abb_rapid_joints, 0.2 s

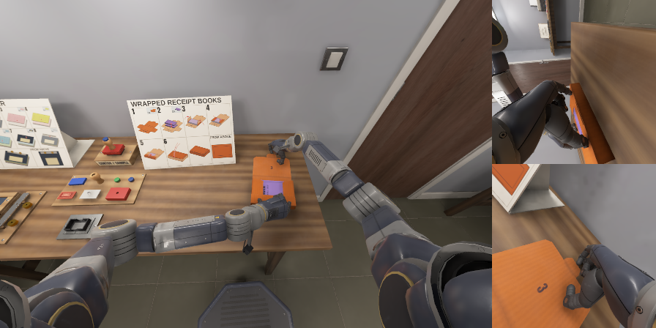R joints 26 56 -62 41 63 -44 -16, 681 -187 -2, -1 8 -100, 93 36 2, 28, tips 16 17 106, 16 78 108, 6 44 74, -10 40 66, -21 39 60. L joints 21 42 -104 94 -5 -35 -9, 423 -136 37, 76 -14 -63, 16 99 -2, 68, tips 12 9 123, 15 -103 124, 6 -44 74, -10 -40 66, -21 -39 60. Torso joints 613. Base. Head -4 50. Camera 108 -6 650, 64 -5 -77, -7 -100 0
T_ROB_R: MoveAbsJ [25.5,55.9,-62.4,41.4,62.6,-44.0,-16.0], vmax, fine, tool0;
T_ROB_R: g_MoveTo 28.3;
T_ROB_R: Set_thumb [16.0,17.3,106.4];
T_ROB_R: Set_index [16.1,77.7,108.0];
T_ROB_R: Set_middle [6.1,43.5,74.0];
T_ROB_R: Set_ring [-9.6,40.0,66.0];
T_ROB_R: Set_little [-21.3,39.3,59.8];
T_ROB_L: MoveAbsJ [21.1,42.0,-104.0,94.2,-4.5,-35.3,-8.6], vmax, fine, tool0;
T_ROB_L: g_MoveTo 67.8;
T_ROB_L: Set_thumb [11.5,9.4,122.7];
T_ROB_L: Set_index [15.3,-103.2,124.1];
T_ROB_L: Set_middle [6.0,-43.6,74.1];
T_ROB_L: Set_ring [-9.8,-40.1,65.9];
T_ROB_L: Set_little [-21.4,-38.9,59.6];
Set_torso [613.5];
Set_base [0.0,0.0,0.0];
Set_head [-4.0,50.0];

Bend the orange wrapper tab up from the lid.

T_ROB_R: MoveAbsJ [27.8,53.6,-61.9,44.7,62.3,-41.3,-17.2], vmax, fine, tool0;
T_ROB_R: g_MoveTo 27.8;
T_ROB_R: Set_thumb [16.1,18.1,106.4];
T_ROB_R: Set_index [16.1,77.2,108.3];
T_ROB_R: Set_middle [6.1,43.7,73.4];
T_ROB_R: Set_ring [-9.7,40.4,65.2];
T_ROB_R: Set_little [-21.2,39.3,59.9];
T_ROB_L: MoveAbsJ [20.3,42.3,-104.2,93.0,-3.7,-36.0,-8.8], vmax, fine, tool0;
T_ROB_L: g_MoveTo 53.3;
T_ROB_L: Set_thumb [20.0,8.4,122.6];
T_ROB_L: Set_index [23.9,-91.0,127.7];
T_ROB_L: Set_middle [6.0,-43.6,74.3];
T_ROB_L: Set_ring [-9.9,-40.0,65.7];
T_ROB_L: Set_little [-21.2,-38.9,59.7];
